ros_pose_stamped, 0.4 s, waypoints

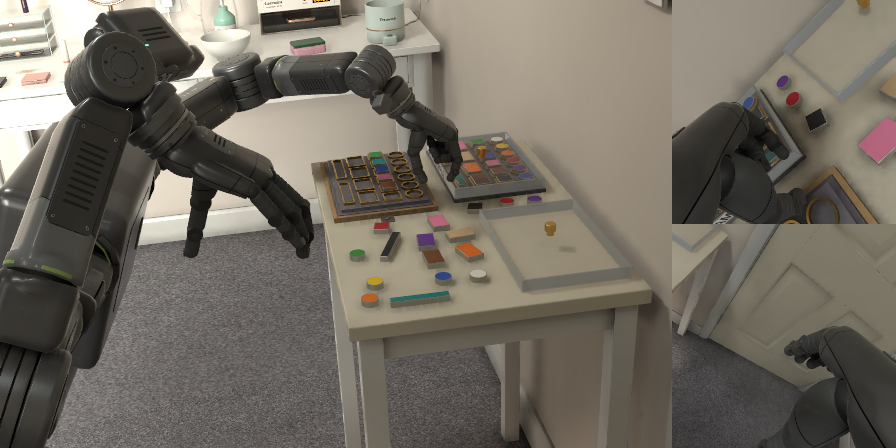R 369 -328 263, 0 0 -100, 100 0 0, 96, tips 15 -12 123, 21 106 124, 4 106 125, -13 107 122, -28 104 102. L 642 292 53, 1 0 -100, -100 8 -1, 19, tips 15 -23 124, 15 -71 125, 7 -43 74, -10 -40 66, -21 -39 59. Base. Camera 478 -1168 684, -1 90 -44, 100 -2 -8
right_pose: {position: {x: 0.3685, y: -0.3284, z: 0.2635}, orientation: {x: -0.707, y: -0.707, z: 0.000, w: 0.001}}
right_gripper: {position: 0.0960}
right_thumb: {thumb_x: 0.0149, thumb_y: -0.0120, thumb_z: 0.1231}
right_index: {index_x: 0.0211, index_y: 0.1056, index_z: 0.1242}
right_middle: {middle_x: 0.0039, middle_y: 0.1063, middle_z: 0.1253}
right_ring: {ring_x: -0.0125, ring_y: 0.1067, ring_z: 0.1216}
right_little: {little_x: -0.0282, little_y: 0.1043, little_z: 0.1022}
left_pose: {position: {x: 0.6417, y: 0.2918, z: 0.0531}, orientation: {x: -0.678, y: 0.735, z: -0.004, w: 0.003}}
left_gripper: {position: 0.0190}
left_thumb: {thumb_x: 0.0147, thumb_y: -0.0229, thumb_z: 0.1241}
left_index: {index_x: 0.0150, index_y: -0.0706, index_z: 0.1250}
left_middle: {middle_x: 0.0066, middle_y: -0.0430, middle_z: 0.0740}
left_ring: {ring_x: -0.0097, ring_y: -0.0400, ring_z: 0.0658}
left_little: {little_x: -0.0212, little_y: -0.0391, little_z: 0.0593}
base: {forward: 0.0000, left: 0.0000, turn_left: 0.000}

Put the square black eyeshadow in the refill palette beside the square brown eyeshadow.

right_pose: {position: {x: 0.3686, y: -0.3292, z: 0.2629}, orientation: {x: -0.707, y: -0.707, z: 0.000, w: 0.001}}
left_pose: {position: {x: 0.6999, y: 0.2454, z: 0.0406}, orientation: {x: -0.640, y: 0.768, z: -0.006, w: 0.008}}
left_gripper: {position: 0.0191}
left_thumb: {thumb_x: 0.0144, thumb_y: -0.0233, thumb_z: 0.1242}
left_index: {index_x: 0.0150, index_y: -0.0703, index_z: 0.1249}
left_middle: {middle_x: 0.0065, middle_y: -0.0432, middle_z: 0.0738}
left_ring: {ring_x: -0.0098, ring_y: -0.0400, ring_z: 0.0654}
left_little: {little_x: -0.0209, little_y: -0.0391, little_z: 0.0593}
base: {forward: -0.0001, left: 0.0002, turn_left: 0.000}
